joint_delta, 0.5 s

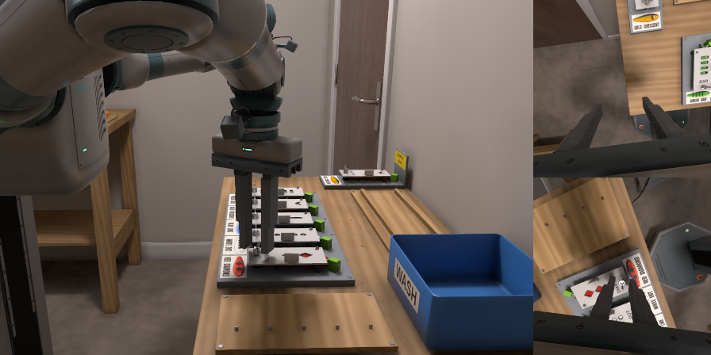R joints 116 49 -117 135 -83 74 22, 437 -230 46, 0 0 -100, -86 52 0, 27. L joints 93 63 -73 128 104 -105 68, 449 324 135, 0 0 -100, 2 -100 0, 80. Torso joints 623. Base. Camera 427 -908 350, 4 96 -28, 100 -4 0

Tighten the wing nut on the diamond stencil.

R507528502538496511466500 L500500500500500500499500 B500500500
